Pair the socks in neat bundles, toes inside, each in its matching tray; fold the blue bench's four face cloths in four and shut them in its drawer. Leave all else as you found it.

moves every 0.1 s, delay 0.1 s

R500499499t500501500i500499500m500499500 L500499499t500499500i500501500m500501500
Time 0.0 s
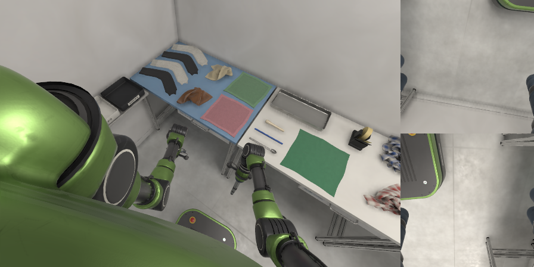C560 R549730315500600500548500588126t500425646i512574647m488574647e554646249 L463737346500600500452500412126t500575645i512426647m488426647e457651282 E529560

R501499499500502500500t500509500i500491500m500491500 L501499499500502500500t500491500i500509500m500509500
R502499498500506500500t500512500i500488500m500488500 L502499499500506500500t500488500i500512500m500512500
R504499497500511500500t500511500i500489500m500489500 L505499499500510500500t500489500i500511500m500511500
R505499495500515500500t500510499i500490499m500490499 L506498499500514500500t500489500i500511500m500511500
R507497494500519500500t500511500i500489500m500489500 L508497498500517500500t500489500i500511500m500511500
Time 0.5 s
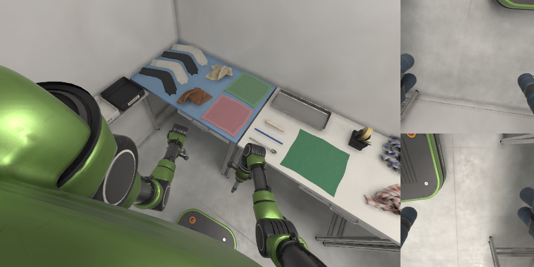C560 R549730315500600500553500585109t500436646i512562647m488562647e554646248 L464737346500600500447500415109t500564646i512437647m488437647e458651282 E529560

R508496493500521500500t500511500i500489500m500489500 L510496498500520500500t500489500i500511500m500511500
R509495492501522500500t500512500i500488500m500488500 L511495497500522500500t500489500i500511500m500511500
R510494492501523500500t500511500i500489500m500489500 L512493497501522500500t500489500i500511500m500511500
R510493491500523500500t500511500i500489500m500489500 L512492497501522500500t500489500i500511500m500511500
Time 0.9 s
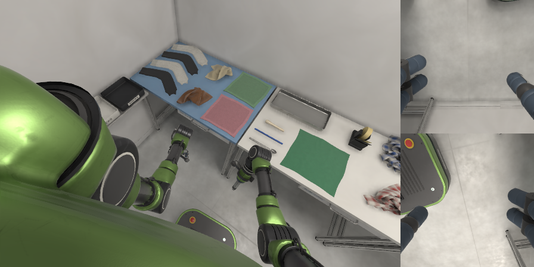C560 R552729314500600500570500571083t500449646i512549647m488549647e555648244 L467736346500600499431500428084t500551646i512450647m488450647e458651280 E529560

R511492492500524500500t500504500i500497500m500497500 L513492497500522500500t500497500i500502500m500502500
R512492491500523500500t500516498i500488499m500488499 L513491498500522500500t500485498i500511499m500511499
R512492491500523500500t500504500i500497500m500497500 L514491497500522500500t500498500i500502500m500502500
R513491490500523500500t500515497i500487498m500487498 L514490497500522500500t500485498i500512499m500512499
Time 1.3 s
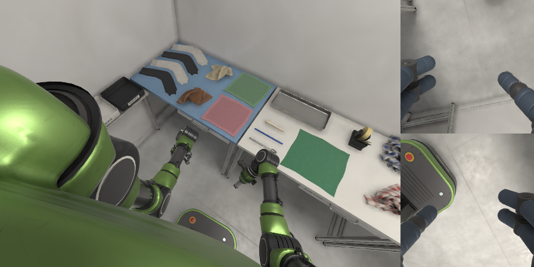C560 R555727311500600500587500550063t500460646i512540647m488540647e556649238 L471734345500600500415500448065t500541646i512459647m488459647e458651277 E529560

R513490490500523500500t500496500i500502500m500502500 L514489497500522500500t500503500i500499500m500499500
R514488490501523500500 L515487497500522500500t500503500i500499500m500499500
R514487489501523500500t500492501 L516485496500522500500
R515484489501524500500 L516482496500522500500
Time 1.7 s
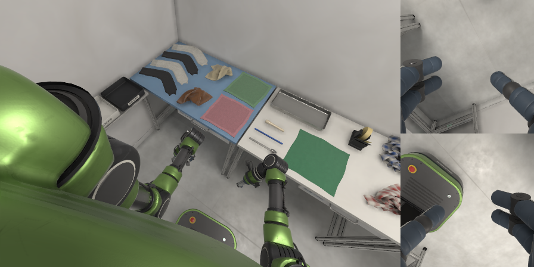C560 R559724308500600500597500526053t500465645i512535646m488535646e555651231 L476731345500600500405500470055t500536645i512464646m488464646e457651275 E529560

R516482487500524500500 L517479496500522500500
R517479487500523500500 L518475496500522500500
R518477487500523500500 L518472495500522500500
R518475486500523500500 L519468495500522500500
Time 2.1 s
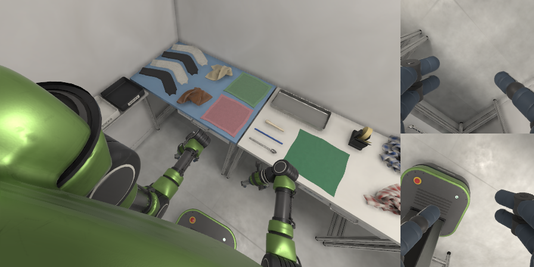C560 R565718305500600500600500499059t500461645i512538646m488538646e554651224 L481724344500600500400500495059t500539645i512462647m488462647e456651272 E529560

R519473486500523500500 L520465495500522500500
R520471485500523500500 L521462495500522499500
R521469485500523500500 L521461495500522500500
R520469485500522500500 L520461495500521500500
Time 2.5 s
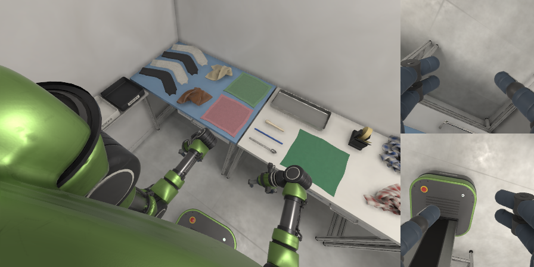C560 R571710300499600500596501473059t500461645i512538646m488538646e552652217 L488713342499600500402500520059t500539645i512462647m488462647e454651270 E529560

R519471485500521500500 L519463495500519500500
R516475487500517499500 L517468495500516499500
R513480490499514499500 L513474496500513500500
R508486493499509499500 L509482497500509500500
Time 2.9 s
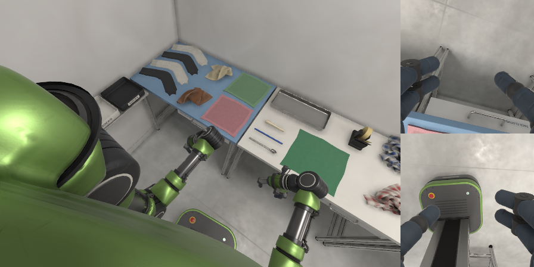C560 R577700296499600501587501451059t500461645i512538646m488538646e549651213 L494701341500600500409500541059t500539645i512462647m488462647e453651269 E529560

R504492496500505500500
L502495499
hold
R500499499
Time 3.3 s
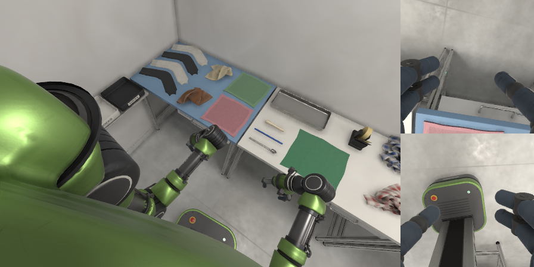C560 R579697294500600500583500444059t500461645i512538646m488538646e548651212 L497697340499600500413500549059t500539645i512462647m488462647e453651270 E529560

hold
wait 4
R499499499
B502503500
L499499499 B505507499
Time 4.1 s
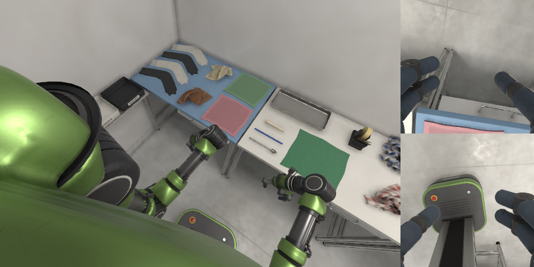C560 R580697294500600500583500444059t500461645i512538646m488538646e548651212 L497697340500600500413500549059t500539645i512462647m488462647e453651270 E529560

B509512498
B512517498
B515522498
L498501501 B518526497
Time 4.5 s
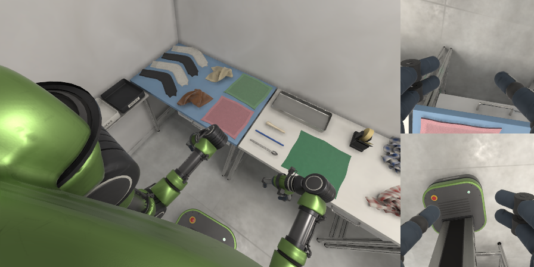C560 R579697295500600501583501444059t500461645i512538646m488538646e547651213 L496696341499600500413499549059t500539645i512462647m488462647e453652271 E529560

B521531496
B524535495
B527538495
B530542495
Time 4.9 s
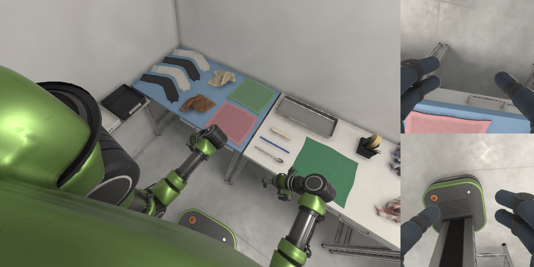C560 R579697295500600501583501444059t500461645i512538646m488538646e548651213 L496697341499600500413499548059t500539645i512462647m488462647e453652270 E529560

B532546495
B535549494
B537551494
B538554493
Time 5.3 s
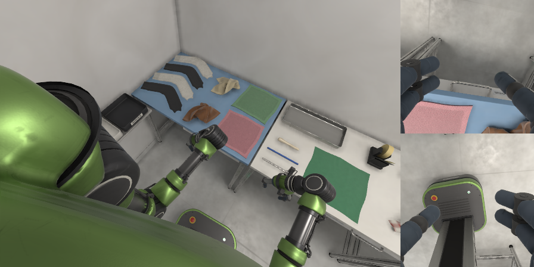C560 R579697294500600500583501444059t500461645i512538646m488538646e548651213 L496697341499600500413499549059t500539645i512462647m488462647e453651270 E529560

B539556493
B541558493
B542560493
B543561492
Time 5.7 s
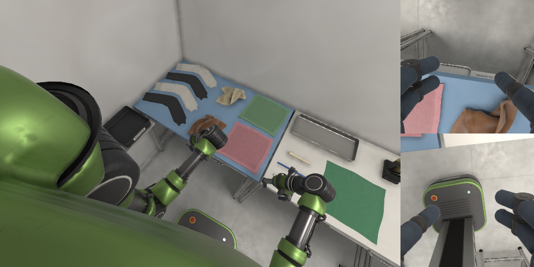C560 R580697294500600500583500444059t500461645i512538646m488538646e548651212 L496697340499600500413500549059t500539645i512462647m488462647e453651270 E529560

B543562492
B544562492
B544562492
B543561493
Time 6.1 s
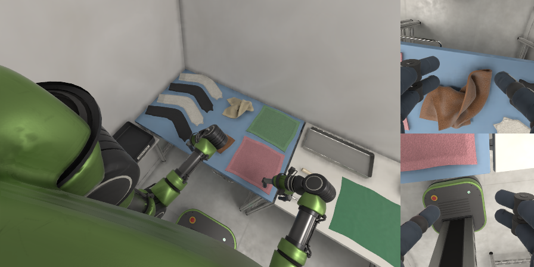C560 R580697294500600500583500444059t500461645i512538646m488538646e548651212 L497697340500600500413500549059t500539645i512462647m488462647e453651270 E529560

B542560493
B542559493
B541558492
B540556493
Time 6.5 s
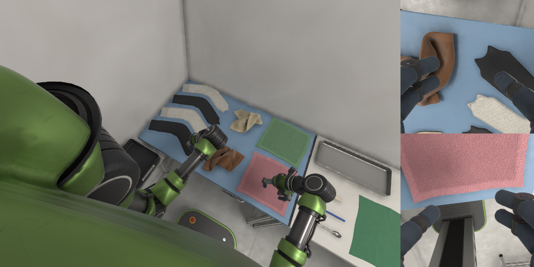C560 R580697294500600500583500444059t500461645i512538646m488538646e548651212 L497697340500600500413500549059t500539645i512462647m488462647e453651269 E529560

B538553493
B536551494
B533548494
B531545495
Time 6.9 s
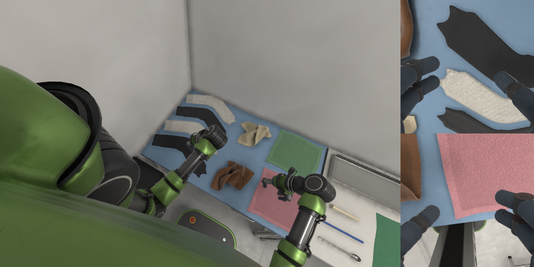C560 R580697294500600500583500444059t500461645i512538646m488538646e548651211 L497697340500600500413500549059t500539645i512462647m488462647e453651269 E529560

B529541495
B527537495
B524533496
B520529497
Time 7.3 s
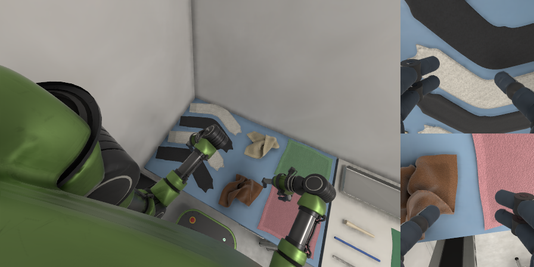C560 R580697294500600500583500444059t500461645i512538646m488538646e548651211 L497697340500600500413500549059t500539645i512462647m488462647e454651269 E529560

B517525497
B514521497
B511516498
B508511499
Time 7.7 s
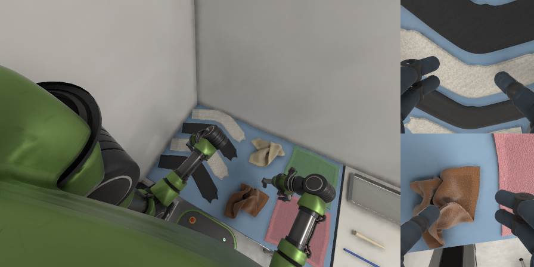C560 R580697294500600500583500444059t500461645i512538646m488538646e548651211 L497697340500600500413500549059t500539645i512462647m488462647e453651269 E529560

B504506499
R502500498500500500500
hold
R501499498
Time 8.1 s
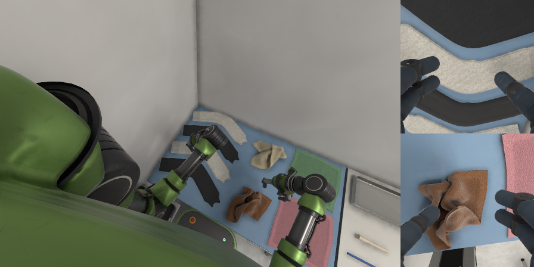C560 R580697294500600500583500444059t500461645i512538646m488538646e548651211 L497697340500600500413500549059t500539645i512462647m488462647e453651268 E529560

hold
hold
hold
hold
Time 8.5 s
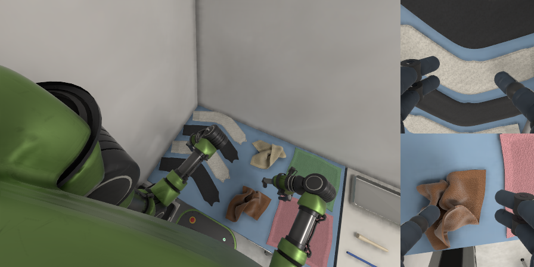C560 R580697294500600500583500444059t500461645i512538646m488538646e548651213 L496697340499600500413500549059t500539645i512462647m488462647e453651270 E529560

hold
hold
R493500508500501500500 L499502507500498500500
R486500520500502500500 L498505516500497500500
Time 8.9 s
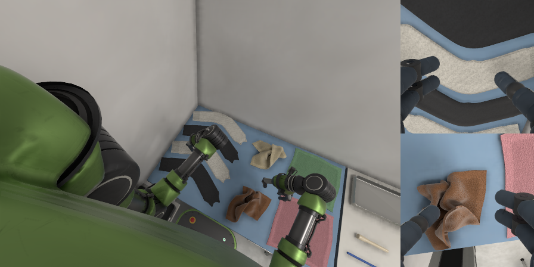C560 R580697294500600500583500444059t500461645i512538646m488538646e548651212 L496697340500600500413500549059t500539645i512462647m488462647e453651269 E529560

R477501533500504500500 L498508528500495500500
R471502543500505500500 L497510536500493500500
R465504550500505500500 L497512542500491500500
R462505554501506500500 L496513546501491500500
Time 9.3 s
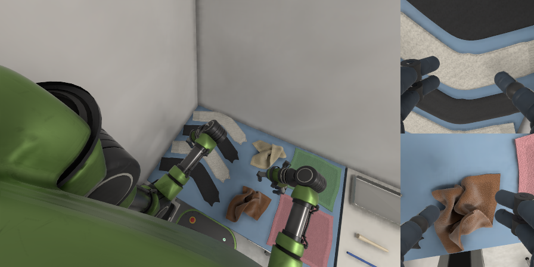C560 R574697303500600500581500441060t500461645i512538646m488538646e551651216 L496699348499600500410500544059t500539645i512462647m488462647e457651274 E529560

R461506556501506500500 L496514548501490500500
R461507556501507500500 L496514549501490500500
R461509556501507500500 L496514549501490500500
R462512556501506501500 L495514549501490500500
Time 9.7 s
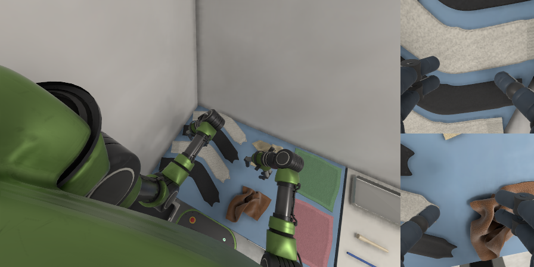C560 R562699321501600499577499436060t500461645i512538646m488538646e554651227 L495704363500600500406500534059t500539645i512462647m488462647e464650285 E529560

R463516556501506501500 L495514549501490500500
R465520554501505501500 L496514548500490499500
R467523550501505500500 L497513544500491499500
R471524544501504500500 L497511540500492500500
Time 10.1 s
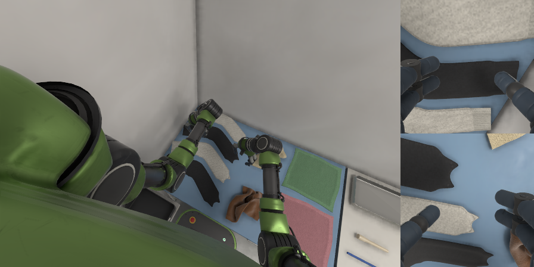C560 R550704340500600499572500431060t500461645i512538646m488538646e554648241 L494709379500600500403500523059t500539645i512462647m488462647e470646299 E529560

R477521535501504500500 L497508532501493500500
R483517526 L498506524501495500500
R490510515501502500500 L498503514
hold
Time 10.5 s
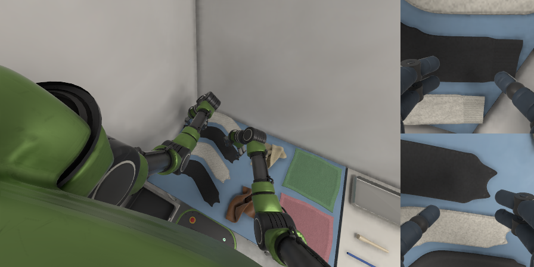C560 R541712352500600499569499428060t500461645i512538646m488538646e552644254 L493713391500600499401500515059t500539645i512462647m488462647e474640311 E529560

L500499501
hold
hold
hold
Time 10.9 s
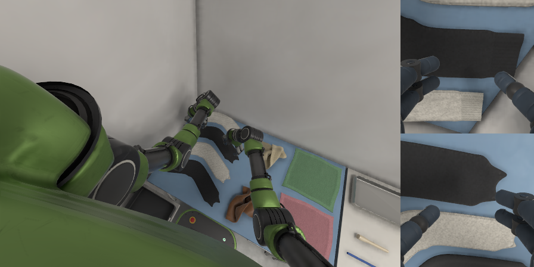C560 R540713355500600500568500427060t500461645i512538646m488538646e552643256 L493713393500600500401500514059t500539645i512462647m488462647e475639313 E529560

hold
hold
R500499499 L501498498
hold
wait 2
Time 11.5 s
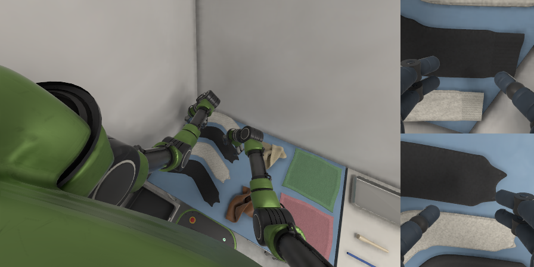C560 R540713355500600500568500427060t500461645i512538646m488538646e552643256 L493713393500600500401500514059t500539645i512462647m488462647e475639313 E529560

hold
R500511501500502500500 L499511499
R500522502500504500500 L497522500
R499532503500505500500 L495532500
R499534504500506500500 L495534501
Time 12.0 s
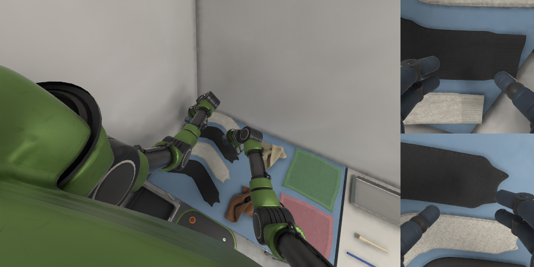C560 R540716355500600500567500426060t500461645i512538646m488538646e552643257 L493716393500600500401500514059t500539645i512462647m488462647e475639314 E529560

R499535505500506500500 L495535500
R499533504501506500500 L495533500
R500523502501504500500 L496523499
R500512500
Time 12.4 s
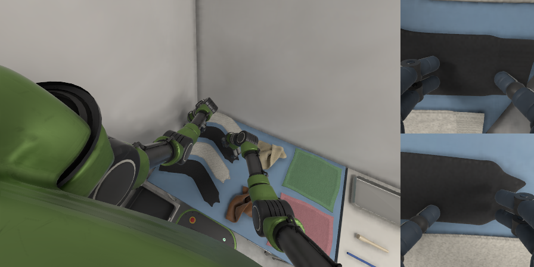C560 R540727357500600500562499422060t500461645i512538646m488538646e551640262 L491727393500600499401500514059t500539645i512462647m488462647e477636319 E529560

hold
hold
R500501499
hold
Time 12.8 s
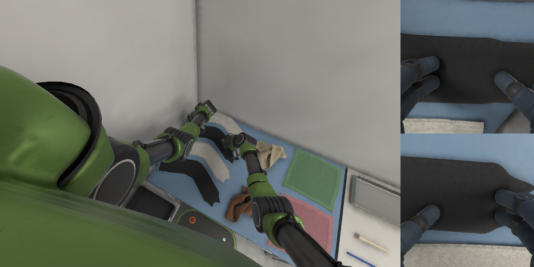C560 R540730358500600500561500420060t500461645i512538646m488538646e551639264 L491730394500600500401500514059t500539645i512462646m488462646e477634321 E529560

Lt500501500
hold
Rt500499501
R500502498 L500502498
R500504498i500500501m500500501 L500504498
Lt500501501
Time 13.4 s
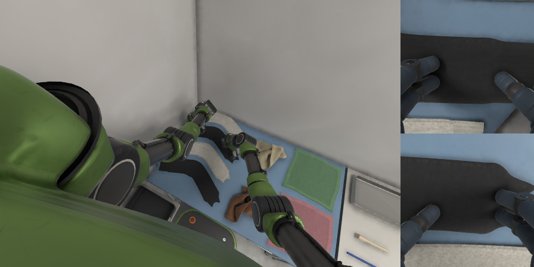C560 R540730358500600500561500420060t500461646i512538646m488538646e551639265 L491730394500600500401500514059t500539645i512462646m488462646e477634321 E529560

R500505498 Li500499501m500499501
L499504498
hold
Rt500499500
hold
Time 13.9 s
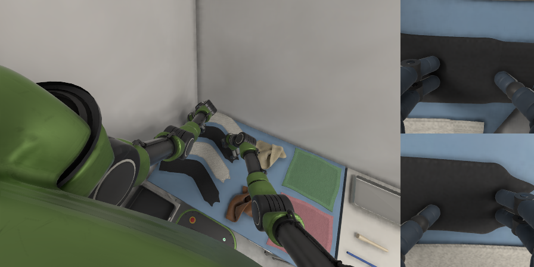C560 R540730359500600500561500420060t500461646i512538647m488538647e551639266 L491730395500600500401500514059t500539646i512462647m488462647e478634323 E529560

Rt500504500i500496500m500496500 Lt500496500i500504500m500504500
R500504499t500505500i500495500m500495500 L501504498t500495500i500505500m500505500
R499503500 L502503498
R498502501t500505500i500495500m500495500 L503502497t500495500i500505500m500505500
R498502501t500505500i500495500m500495500 L503502497t500495500i500505500m500505500
R497502501t500505500i500495500m500495500 L503502497t500495500i500505500m500505500
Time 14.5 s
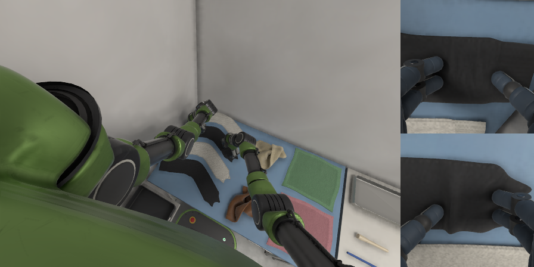C560 R539730359500600500561500420051t500466646i512534647m488534646e551638266 L492730394500600500401500514051t500535646i512467647m488467647e478633322 E529560

Rt500505500i500495500m500495500 L503502497t500495500i500505500m500505500
R497503500t500505500i500495500m500495500 L503502497t500495500i500505500m500505500
R497503500t500505500i500495500m500495500 L504502497t500495500i500505500m500505500
R497502501t500505500i500495500m500495500 L504502497t500495500i500505500m500505500
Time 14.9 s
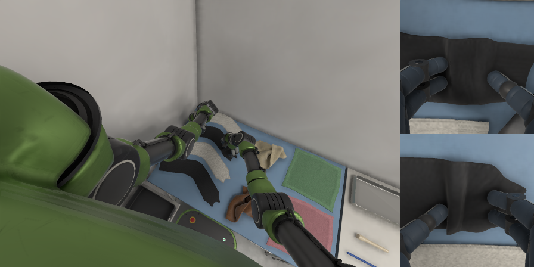C560 R539730360500600501561500420041t500471646i512529646m488529646e551638267 L493730394500600500401500514042t500530646i512471646m488471647e478633322 E529560

R497502501t500505500i500495500m500495500 L504502497t500495500i500505500m500505500
R497502501t500505500i500495500m500496500 L504502497t500495500i500505500m500505500
R497502501t500505500i500495500m500496500 L504502497t500495500i500505500m500505500
Rt500505500i500496500m500496500 L504502497t500495500i500504500m500505500
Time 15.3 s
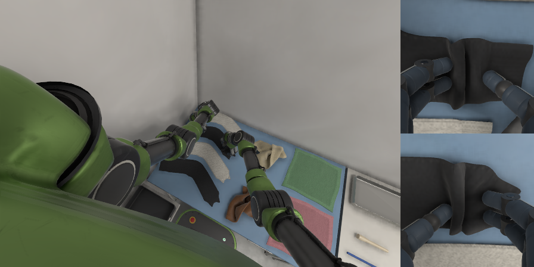C560 R538730361500600501561500420031t500476646i512524646m488524646e551637268 L494730394500600500401500514031t500525645i512477646m488477646e479633322 E529560

R498502500t500505500i500496500m500496500 L504502497t500495500i500504500m500504500
R498502500t500505500i500496500m500496500 L504502497t500495500i500504500m500504500
R497502501t500505500i500496500m500496500 L504502497t500495500i500504500m500504500
R497502501t500505500i500496500m500496500 L504502497t500496500i500504500m500504500
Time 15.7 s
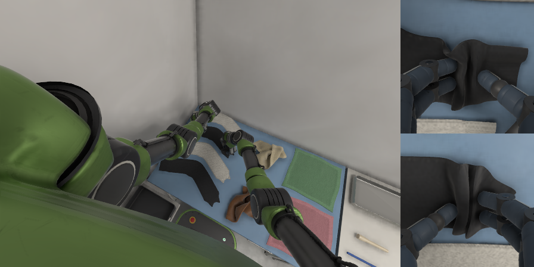C560 R537730362500600501561501420021t500481645i512519646m488520646e550636270 L495730394500600500401500514021t500520645i512481646m488481646e480632323 E529560

R498502501t500505500i500496500m500496500 L504502497t500496500i500504500m500504500
R498502501t500504500i500496500 L504502497t500496501i500504501m500504501
R498502500t500504500i500496500m500496500 Lm500504501
Rt500504501i500496501 L502502497t500496501i500504501m500504501
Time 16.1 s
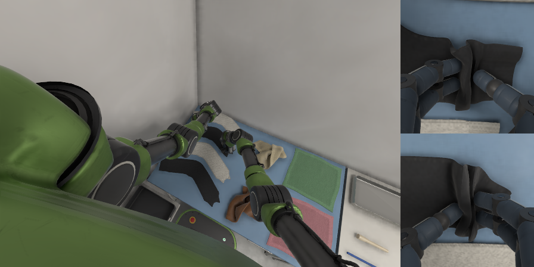C560 R536730363500600501561500420011t500487645i512515646m488516646e550635272 L497730393500600500401500514011t500515645i512486646m488486646e481632323 E529560

Rt500504501i500496501m500497501 Lt500495500i500505500m500505500
Rt500504500i500496500m500497500 Lt500495500i500505500m500506500
Rt500506500i500495500m500496501 Lt500495500i500506500m500506500
Rt500506500i500494500m500495500 Lt500497500i500506500m500506500
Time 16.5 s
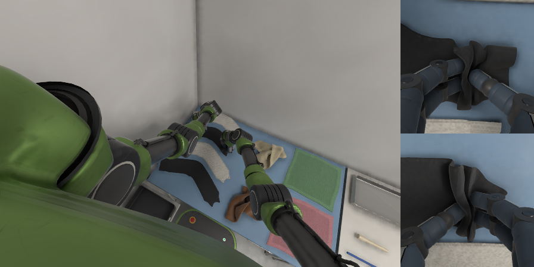C560 R536730363500600501561501420004t500490646i512511647m488513646e550634273 L497730393500600500401500514003t500510646i512490647m488490647e481632324 E529560

Rt500501500m500495500 Lt500500499i500506499m500507499
Ri500493499m500493499 Lt500497499i500503499m500503499
Ri500497499m500493499 Lt500485493i500511494m500511494
Rm500493499 Lt500474486i500519490m500519490
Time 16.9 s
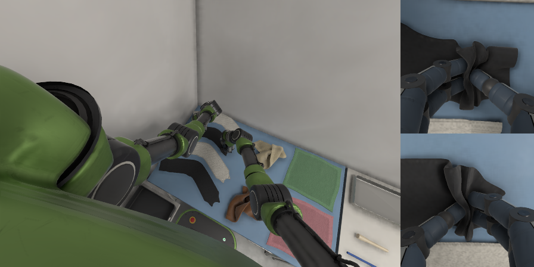C560 R536730364500600501561501420002t500490647i512509648m488510648e550634273 L497730394500600500401500514002t500511646i512492647m488493647e481631324 E529560

Rm500495499 Lt500467479i500525486m500526485
Rt500515493i500487495m500489495
Rt500526485i500478489m500481489
Rt500533478i500472485m500474485 Lt500469480
hold
Ri500474485m500475486
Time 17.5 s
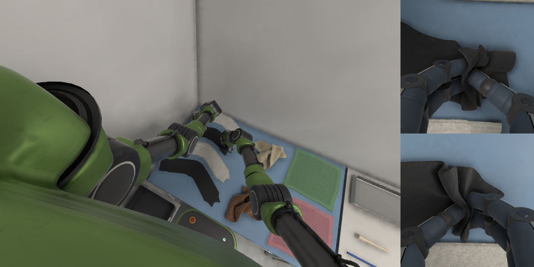C560 R536730363500600501561500420000t500491645i512507647m488508647e550634273 L497730393500600500401500514000t500509645i512493646m488493647e481632323 E529560

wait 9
R500495497 L499495498
R500487497 L499487497
R499477497 L499477497
R498469495 L499469495
